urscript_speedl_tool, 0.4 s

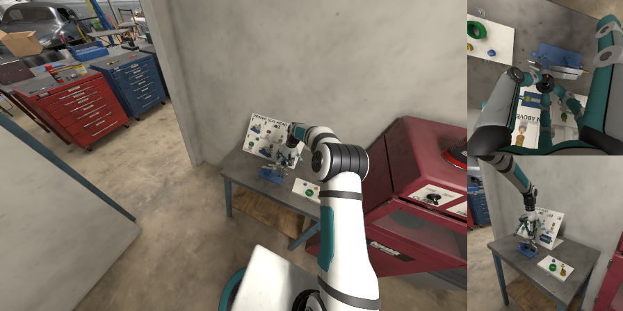R 311 739 608, 0 100 0, -40 0 92, 30, tips 0 -22 146, 104 -34 136, 14 19 146, -14 19 146, -104 -34 136. Base. Camera 922, 0 74 67, 100 0 0

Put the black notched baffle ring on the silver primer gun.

speedl(in_tool([-0.001, 0.000, 0.017, 0.00, 0.00, 0.00]), a=5)
rq_move(231)
set_thumb([0.000, 0.000, 0.000])
set_index([0.000, 0.000, 0.000])
set_middle([0.000, 0.000, 0.000])
set_ring([0.000, 0.000, 0.000])
set_little([0.000, 0.000, 0.000])
set_base([0.000, 0.000, 0.000])
